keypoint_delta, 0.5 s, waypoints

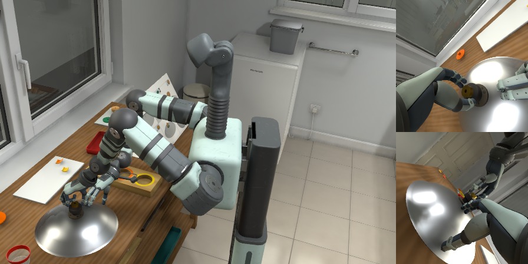R -319 1089 1237, -27 87 -42, -47 -50 -73, 81, tips 13 -7 104, 20 86 104, 5 86 104, -8 34 56. L -372 1015 1151, 0 100 -1, 100 0 8, 38, tips 13 -14 105, 20 -65 106, 6 -64 106, -8 -35 52. Base. Camera 1131, 4 51 86, 100 -7 0

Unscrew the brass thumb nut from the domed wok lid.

R500507499498494497509514516t500500500i500500501m500483501r500500500 L498502499479499454525501544t500500500i500501500m500500500r500501503 B501500500
